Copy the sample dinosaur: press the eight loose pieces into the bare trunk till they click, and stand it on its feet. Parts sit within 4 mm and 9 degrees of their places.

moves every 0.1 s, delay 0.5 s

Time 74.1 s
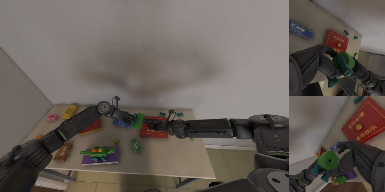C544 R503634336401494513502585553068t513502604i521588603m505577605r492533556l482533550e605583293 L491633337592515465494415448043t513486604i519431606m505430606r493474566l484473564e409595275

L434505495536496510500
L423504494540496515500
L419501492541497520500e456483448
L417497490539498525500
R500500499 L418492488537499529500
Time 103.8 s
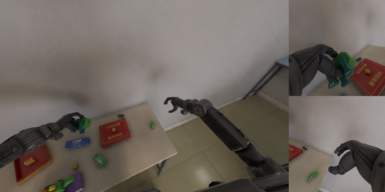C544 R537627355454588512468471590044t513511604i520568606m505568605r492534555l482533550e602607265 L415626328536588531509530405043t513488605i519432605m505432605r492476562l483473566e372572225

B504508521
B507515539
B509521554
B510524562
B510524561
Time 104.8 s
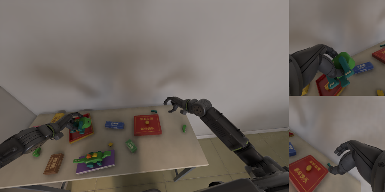C544 R536627356454588512468471590044t513511604i520568606m505568605r492534555l482533550e599608269 L414626328536588531509530405043t513488605i519432605m505432605r492476562l483473566e371572223

hold
hold
hold
hold
hold
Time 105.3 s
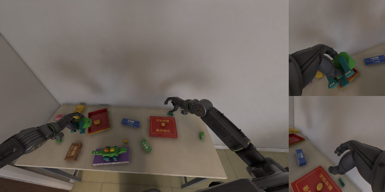C544 R538627356455588512468471590044t513511604i520568606m505568605r492534555l482533550e605607266 L416626328537588531509530405043t513488605i519432605m505432605r492476562l483473566e375572227

hold
R503504502498502500500t500502501i500498500m500498500
R505510505495505499500t500505501i500495500m500495500
R509520512490510497500i500495500
R514530518486515496500t500505500i500494500m500495500
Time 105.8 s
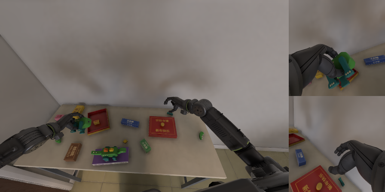C544 R538627356455588512468471590044t513511604i520568606m505568605r492534555l482533550e604607266 L415626328537588531509530405043t513488605i519432605m505432605r492476562l483473566e374572227

R519541526483520493500t500502500i500498500m500499500
R522549531481524491500t500507498i500496499m500497499r500500499l500500499
R524554534482526487500t500501500i500498500m500499500r500501500l500501500
R525555535484528484500t500505499i500497499m500497499
R524556534489528481500t499499500i500501500m500500501r500500501l500500501
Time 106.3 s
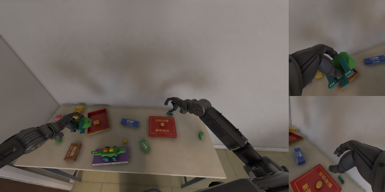C544 R539630358456589510472475593037t513514605i520564606m505564605r492534555l482533550e602608268 L415626328536588531509530405043t513488605i519432605m505432605r492476562l483473566e374572227

R523555533493527480500
R521550530496524479500
R519544526499521480500
R514532520501516484500
R510523513502511488500
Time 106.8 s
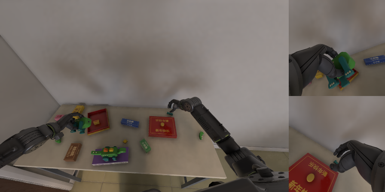C544 R547649369469595499501501600028t513519604i520559605m505560605r492534555l482533550e591613277 L415626328536588531509530405043t513488605i519432605m505432605r492476562l483473566e374572226

R506512507
R503505503501503496500
R502501500
hold
hold
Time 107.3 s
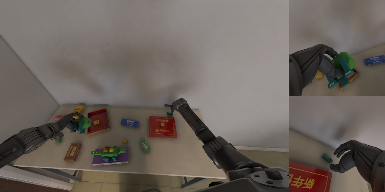C544 R556668381491600498531505595029t512519604i520560605m505561606r492534556l482533550e575615288 L415626328536588531509530405043t513488605i519432605m505432605r492476562l483473566e374572226

hold
hold
hold
hold
R500502501
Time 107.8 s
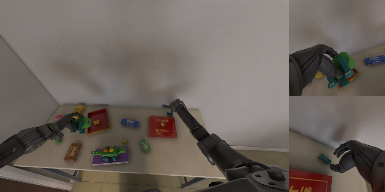C544 R558672384500600500538501592029t512519604i520560605m505561606r492534556l482533550e571614290 L415626328537588531509530405043t513488605i519432605m505432605r492476562l483473566e374572226

R499505502
R497510505501499500500
R497514506
R497519506
R498521504
R498521503
R499519501
R500514500
R501510498
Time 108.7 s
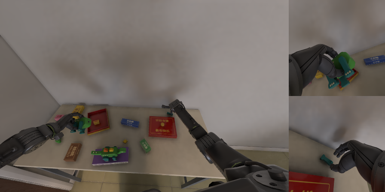C544 R557675385500600500538500593029t512519604i520560605m505561606r492534556l482533550e569614292 L415626328537588531509530405043t513488605i519432605m505432605r492476562l483473566e374572226

R501505498
hold
hold
hold
R501501499t500501500i500498500m500497500
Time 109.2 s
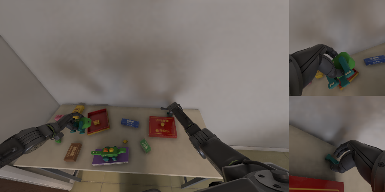C544 R556683387500600500538500593029t512519604i520560605m505561606r492534556l482533550e563612295 L415626328537588531509530405043t513488605i519432605m505432605r492476562l483473566e374572226

Rt500504500i500496500m500495500
Ri500496500
Ri500496500m500495500
Rt501504500i500496500m500495500
Ri500496500m500495500
Rt500504500i500496500m500495500
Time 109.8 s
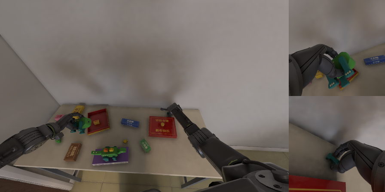C544 R556684387500600501538499593028t512519604i520559605m505560605r492534556l482533550e563612296 L415626328537588531509530405043t513488605i519432605m505432605r492476562l483473566e374572226

Rt500504500i500496500m500495500
Rt500505500i500496500m500495500
Rt500505500i500495500m500495500
Rt501506500i500495500m500495500
Rt501501500i500495500m500500499
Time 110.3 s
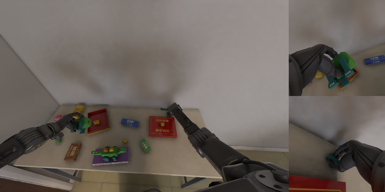C544 R556684387500600500538500593018t512522604i520553605m505552605r492534556l482533550e563612296 L415626328537588531509530405043t513488605i519432605m505432605r492476562l483473566e374572227

Rt501505499i500499500m500498499
Rt501510498i499498499m500496498r500500499l501500499
Rt501513497i499497498m499494498r500500497l501500498
R501498498
R502494498t501513497i499496499m499494498l501500498
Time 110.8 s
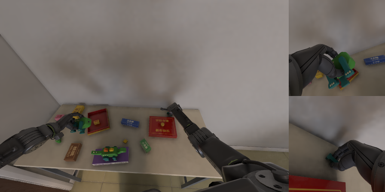C544 R556684387500600500538500593011t512523605i520547606m505546606r492534556l482533550e563612296 L415626328537588531509530405043t513488605i519432605m505432605r492476562l483473566e374572227

R502485499i499495499r500500498l501500498
R501476499500499500500r500500498
R498467497500498499500
R494461496499496499500m500493497r500500498l500500498
R484456494498491499500
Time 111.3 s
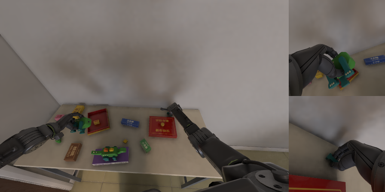C544 R556684387500600500538500593010t512524605i520547605m505546606r492534553l483533549e563612296 L415626328537588531509530405043t513488605i519432605m505432605r492476562l483473566e374572227

R474455490497485500500
R460456485496476500500i499495498r500500498l500500498e514497498
R449459479495470499500
R440466473495464499500
R435472468495461499500
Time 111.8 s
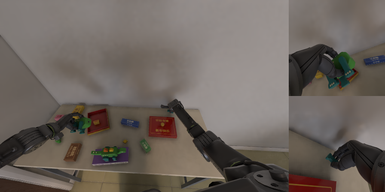C544 R555673386501600500535500594009t512524605i520547606m505546606r492534551l483533546e567613293 L415626328537588531509530405043t513488605i519432605m505432605r492476562l483473566e374572226

R433482464495459500500r500501499l500501499
R433490461496458500500
R434501458497458501500
R436509455499458502500
R439519453499460503500r499501499l500501500
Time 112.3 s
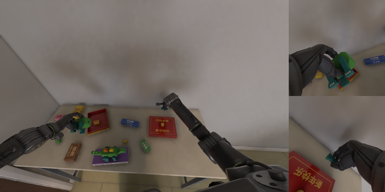C544 R537657379503600496501504600009t512524605i520547606m505546606r492533549l482533544e572613291 L415626328537588531509530405043t513488605i519432605m505432605r492476562l483473566e374572226

R442526451500461504500
R447533451501464505500
R451538452502466505500
R458541456502470505500
R465541463502475505500
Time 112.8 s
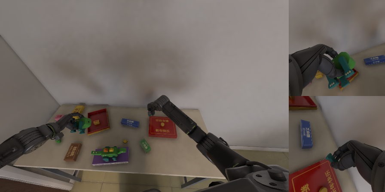C544 R511655364507600495447508584009t512524605i520547606m505546606r492534548l482534543e571614291 L415626328537588531509530405043t513488605i519432605m505432605r492476562l483473566e374572226

R475537472501481504500
R484533480501487503500
R492526488
R497521494
R500517498
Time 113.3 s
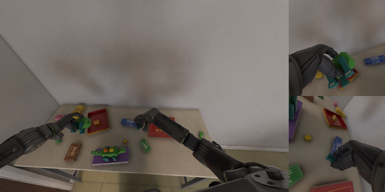C544 R491669346504600499414504550009t512524605i520547606m505546606r491535547l482535543e567618287 L415626328537588531509530405043t513488605i519432605m505432605r492476562l483473566e374572226

R501514499
R501511499
R501507499
hold
hold
